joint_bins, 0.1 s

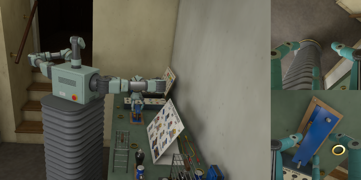R joints 92 58 -104 123 -128 97 96, 407 -288 947, 1 -5 -100, -50 87 -5, 67, tips 0 -43 146, 36 21 146, -35 20 146. L joints 92 74 -84 116 -127 119 1, 399 401 1049, 1 0 -100, 100 0 1, 81, tips 0 48 146, 42 -25 146, -42 -24 147. Torso joints 417. Base. Camera -1159 -1000 1779, 84 39 -36, 45 -89 8

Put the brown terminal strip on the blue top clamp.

133 129 127 127 132 130 125 83 128 132 128 126 127 128 129 127 128 126 128 129 128 128 128 128 144 128 128 128 128 128 128 128 128 128 129 128 128 128
